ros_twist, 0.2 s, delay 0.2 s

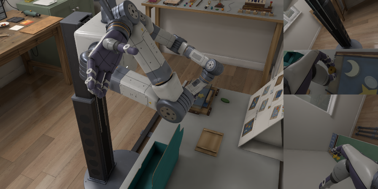R 302 -534 644, 66 -75 5, -62 -58 -53, 96, tips 15 -12 123, 21 106 124, 4 106 125, -13 107 122, -28 104 102. L 394 174 53, 0 0 -100, 83 56 0, 19, tips 15 -30 124, 24 -63 125, 7 -65 125, -10 -43 56, -22 -41 51. Base. Camera 524 -985 940, -27 76 -59, 95 31 -3

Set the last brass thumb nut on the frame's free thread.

right_twist: {linear: {x: 0.000, y: 0.000, z: 0.000}, angular: {x: 0.00, y: 0.00, z: 0.00}}
right_gripper: {position: 0.096}
right_thumb: {thumb_x: 0.000, thumb_y: 0.000, thumb_z: 0.000}
right_index: {index_x: 0.000, index_y: 0.000, index_z: 0.000}
right_middle: {middle_x: 0.000, middle_y: 0.000, middle_z: 0.000}
right_ring: {ring_x: 0.000, ring_y: 0.000, ring_z: 0.000}
right_little: {little_x: 0.000, little_y: 0.000, little_z: 0.000}
left_twist: {linear: {x: -0.001, y: -0.003, z: 0.001}, angular: {x: 0.01, y: 0.01, z: 2.06}}
left_gripper: {position: 0.027}
left_thumb: {thumb_x: -0.001, thumb_y: 0.020, thumb_z: 0.002}
left_index: {index_x: -0.002, index_y: -0.022, index_z: 0.003}
left_middle: {middle_x: 0.001, middle_y: -0.019, middle_z: 0.002}
left_ring: {ring_x: 0.000, ring_y: 0.000, ring_z: 0.000}
left_little: {little_x: 0.000, little_y: 0.000, little_z: 0.000}
cmd_vel: {linear: {x: 0.000, y: 0.000}, angular: {z: 0.00}}
